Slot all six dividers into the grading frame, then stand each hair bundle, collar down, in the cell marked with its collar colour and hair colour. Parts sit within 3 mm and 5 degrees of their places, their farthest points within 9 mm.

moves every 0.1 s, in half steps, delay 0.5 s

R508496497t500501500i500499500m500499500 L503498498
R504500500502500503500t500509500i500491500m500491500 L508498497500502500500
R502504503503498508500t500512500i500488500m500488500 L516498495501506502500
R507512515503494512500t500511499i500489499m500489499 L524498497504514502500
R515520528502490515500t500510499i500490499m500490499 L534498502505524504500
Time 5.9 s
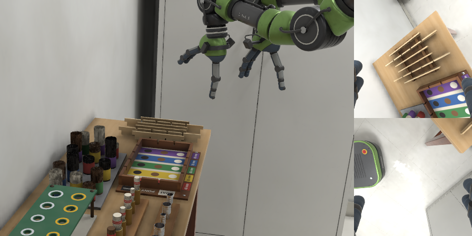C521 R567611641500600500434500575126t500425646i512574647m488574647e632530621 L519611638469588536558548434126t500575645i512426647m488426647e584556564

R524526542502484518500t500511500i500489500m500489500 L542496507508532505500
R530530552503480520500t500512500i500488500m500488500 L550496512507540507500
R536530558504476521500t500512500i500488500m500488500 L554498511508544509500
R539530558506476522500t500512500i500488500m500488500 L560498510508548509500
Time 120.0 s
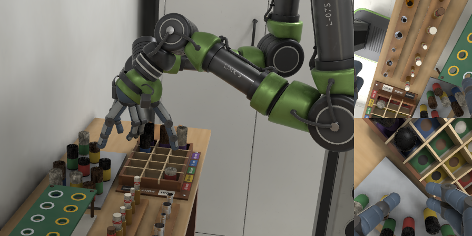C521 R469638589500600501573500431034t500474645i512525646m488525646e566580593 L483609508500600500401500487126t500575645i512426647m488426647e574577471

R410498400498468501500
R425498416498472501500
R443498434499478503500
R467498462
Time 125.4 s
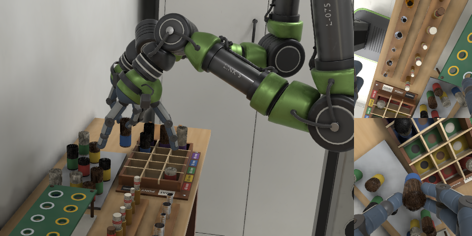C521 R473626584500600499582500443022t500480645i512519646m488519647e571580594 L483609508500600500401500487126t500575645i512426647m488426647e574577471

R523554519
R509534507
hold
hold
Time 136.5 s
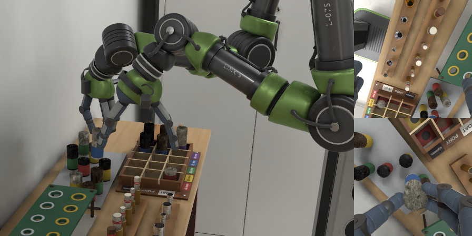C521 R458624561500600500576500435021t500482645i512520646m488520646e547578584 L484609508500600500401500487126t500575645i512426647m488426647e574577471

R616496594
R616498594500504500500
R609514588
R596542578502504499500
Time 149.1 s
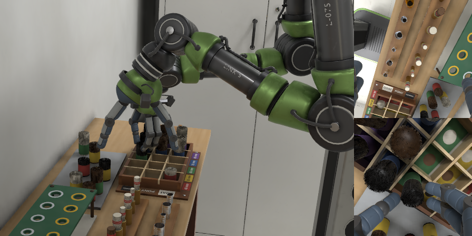C521 R481644592493600495559500419034t500474645i512524646m488525647e579579596 L484609508500600500401500487126t500575645i512426647m488426647e574577471

R434494380502494495500
R438494385502494495500
R448494403503494497500
R458494424
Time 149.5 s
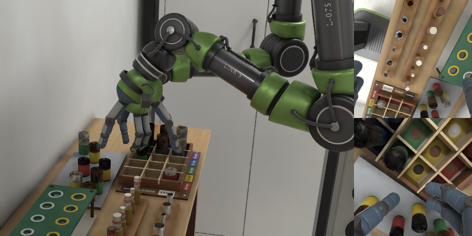C521 R474641579495600497562501421034t500474645i512524646m488525647e569580594 L484609508500600500401500487126t500575645i512426647m488426647e574577471

R475496454
R489496479499498498500
hold
hold
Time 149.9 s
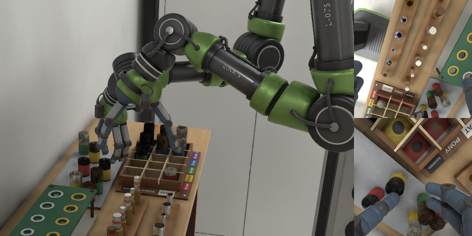C521 R461640557499600500565500424034t500474645i512524646m488525647e548578583 L483609508500600500401500487126t500575645i512426647m488426647e574577471

R503500501
hold
R501506502
R501518502
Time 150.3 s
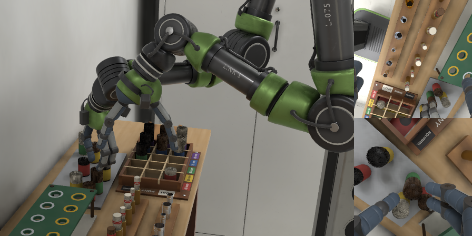C521 R457640549500600500566501425034t500474645i512524646m488525647e543577580 L483609508500600500401500487126t500575645i512426647m488426647e574577471

R502530504
R502536504
R501532502
hold
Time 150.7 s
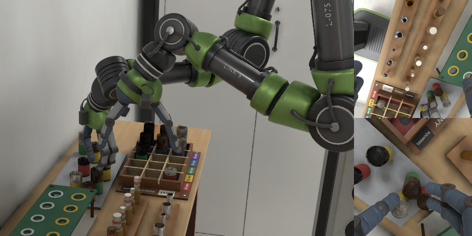C521 R457640549500600500566500425034t500474645i512524646m488525647e543577579 L484609508500600500401500487126t500575645i512426647m488426647e574577471

hold
hold
hold
Rt500504500i500496500m500495499
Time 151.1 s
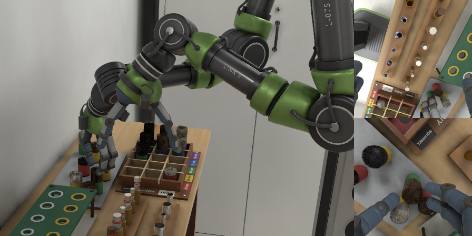C521 R457645550501600500566500425034t500474645i512524646m488525647e542576579 L483609508500600500401500487126t500575645i512426647m488426647e574577471

Ri500495500m500494499
Rt500505500m500494500
Rt500505500i500495500m500495500
Rt500505500i500495500m500496500
Rt500501500i500499500m500499500
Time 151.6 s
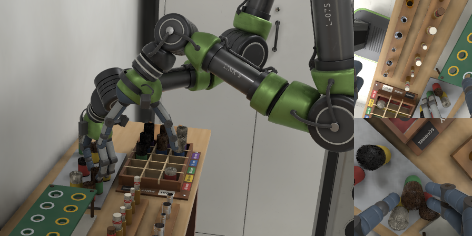C521 R457647550500600500566500425034t500474645i512524646m488525647e542576579 L483609508500600500401500487126t500575645i512426647m488426647e574577471

Rt500504498i500498499m500497499
Rt500508497i500495498m500493498
R503496501t500511496i500492497m500491497
R503474501
R503448503m500491497
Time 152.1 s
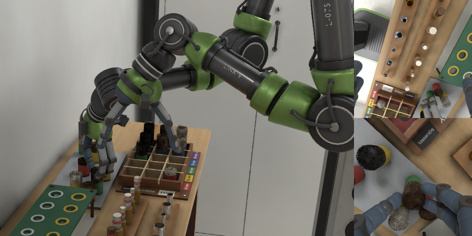C521 R457646550500600500566500425024t500478646i512519647m488519647e542576579 L483609508500600500401500487126t500575645i512426647m488426647e574577471

R510414509i500492498
R522398523
R549416551
R573452580
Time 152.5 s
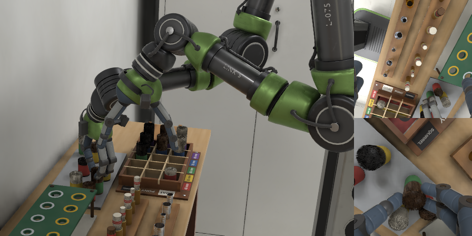C521 R457646550501600500566500425022t500480645i512519646m488519647e542576579 L483609508500600500401500487126t500575645i512426647m488426647e574577471

R591490601
R598512609
R599522611
R599526611
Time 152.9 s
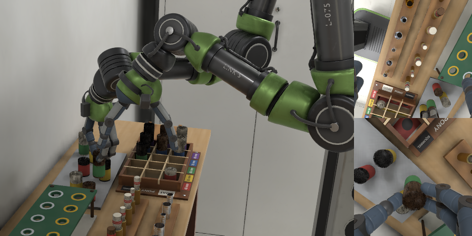C521 R458633551500600500566500425022t500480645i512518646m488519647e544577581 L483609508500600500401500487126t500575645i512426647m488426647e574577471

R598526609
R596526604
R579528584
R560528562501500502500
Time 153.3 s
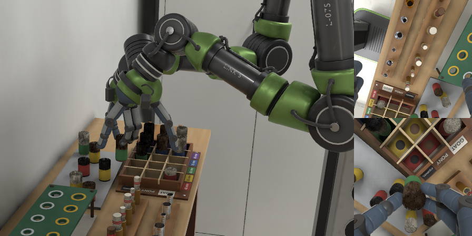C521 R474632569500600500566500425022t500480645i512518646m488519647e564580592 L484609508500600500401500487126t500575645i512426647m488426647e574577471

R534520536
R518512517
hold
hold
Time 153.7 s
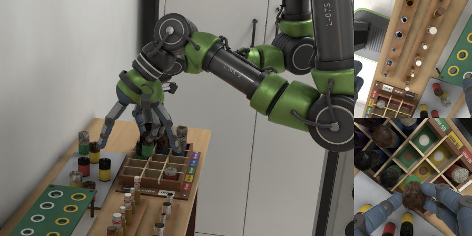C521 R489636586500600500566499425022t500480645i512518646m488519647e583579598 L484609508500600500401500487126t500575645i512426647m488426647e574577471

hold
hold
R503518501
R502536499
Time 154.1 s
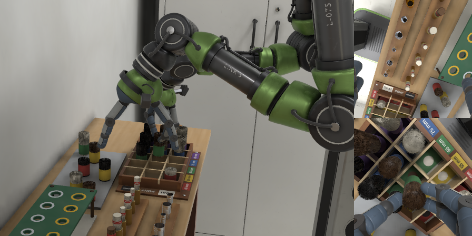C521 R493639591500600500566500425022t500480645i512518646m488519647e588578599 L484609508500600500401500487126t500575645i512426647m488426647e574577471

R502544499
R500538500
R500528500
R500520500
R502512499
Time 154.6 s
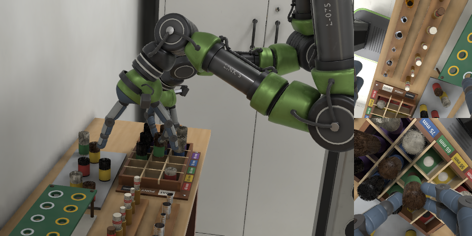C521 R493639591500600500566500425022t500480645i512518646m488519647e589578599 L484609508500600500401500487126t500575645i512426647m488426647e574577471

hold
hold
hold
Rt500505499i500496499m500495499
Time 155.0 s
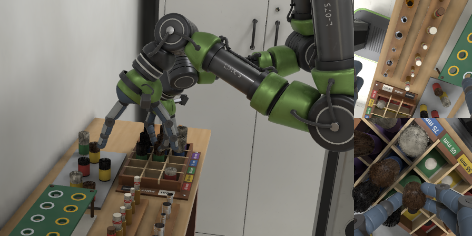C521 R493646591500600500566500425022t500480645i512518646m488519647e588578599 L484609508500600500401500487126t500575645i512426647m488426647e574577471

Rt500501500i500500501m500500501
Rt500499500i500502500m500502500
Rt500497500i500503500m500503500
Rt500496499i500504499m500504499
Rt500497500
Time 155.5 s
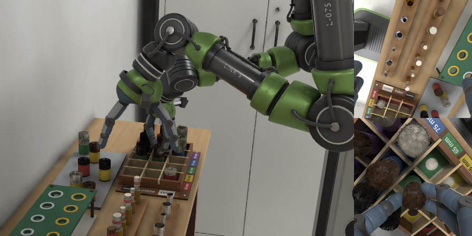C521 R493647591500600500566500425022t500480645i512518646m488518646e588578599 L484609508500600500401500487126t500575645i512426647m488426647e574577471

Ri500504500m500503500
hold
R500488500t500499500
R500466500m500501500
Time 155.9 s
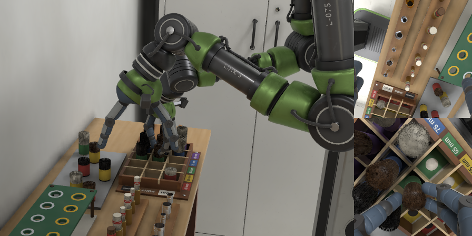C521 R493648591500600500566500425027t500477645i512521647m488521647e588578599 L484609508500600500401500487126t500575645i512426647m488426647e574577471

R483454505
R454454514499502503500
R420468521499504503500
R395482528497506503500
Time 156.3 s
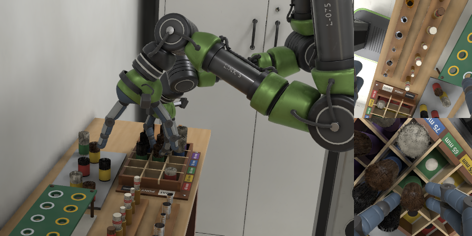C521 R493648591500600500566500425033t500475645i512524646m488524647e588578599 L484609508500600500401500487126t500575645i512426647m488426647e574577471

R382494533497506503500
R376498535497506503500
R376498535497506503500
R376498535499506503500
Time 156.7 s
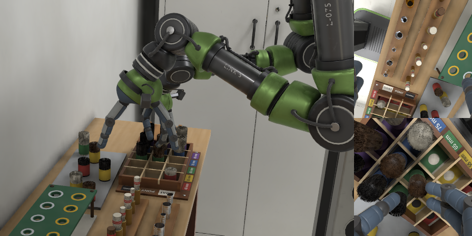C521 R487641592499600499566500425034t500474645i512525647m488525647e584579597 L484609508500600500401500487126t500575645i512426647m488426647e574577471

R378498534500506504500
R380498534498506505500
R394498530498506505500
R413498524
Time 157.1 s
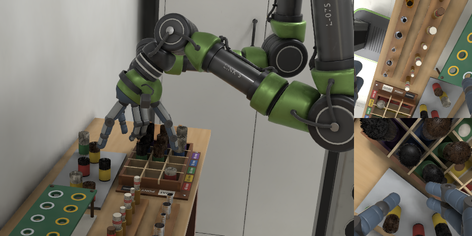C521 R468640598498600497563500422034t500474645i512525647m488525647e566580593 L483609508500600500401500487126t500575645i512426647m488426647e574577471

R442498517
R469498508
hold
hold
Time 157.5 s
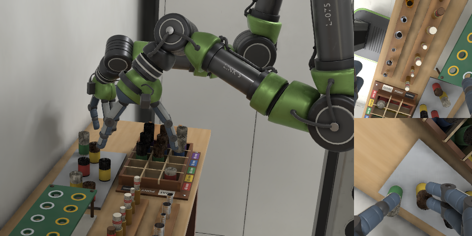C521 R450640602496600497561500421034t500474645i512525647m488525647e552579593 L483609508500600500401500487126t500575645i512426647m488426647e574577471

hold
hold
R503512501
R503526501
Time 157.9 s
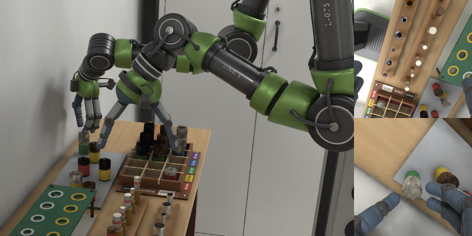C521 R440640605495600496560500420034t500474645i512525647m488525647e540577593 L483609508500600500401500487126t500575645i512426647m488426647e574577471

R503534501
R502534499
R502524499
hold
